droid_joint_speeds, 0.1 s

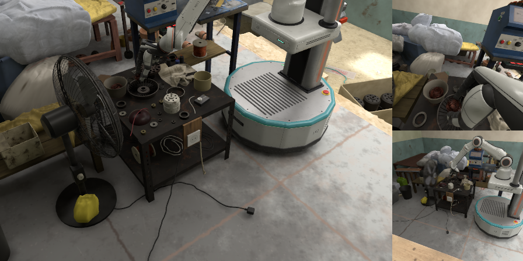R joints 2 57 82 128 -54 -6, 776 -181 538, 42 -11 -90, -21 -98 2, 27, tips 21 25 177, 22 83 179, 9 64 90, -14 60 80, -31 60 72. Torso joints 296. Camera 1324 1106 1447, -41 -61 -68, -84 55 1

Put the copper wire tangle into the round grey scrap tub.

[0.20, 0.43, -0.88, 0.28, -0.03, -0.56, 0.91, 0.000, 0.000, 0.000, 0.000, 0.000, 0.000, 0.000, 0.000, 0.000, 0.000, 0.000, 0.000, 0.000, 0.000, 0.000, 0.000]
